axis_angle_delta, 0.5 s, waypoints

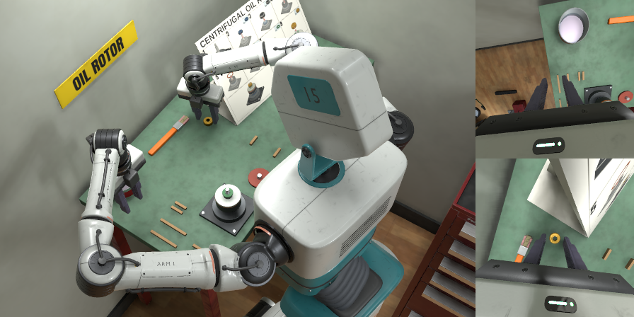R 587 -95 881, 6 -13 -99, -89 -45 0, 45. L 440 291 1005, 0 0 -100, 21 -98 0, 39. Base. Camera -324 577 2276, 43 -37 -82, -69 -72 -4

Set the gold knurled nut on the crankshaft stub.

right position: 0.0 0.0 -1.4; rotation: 0.03 -0.99 0.17 0.1
base: 0.0 0.0 0.0
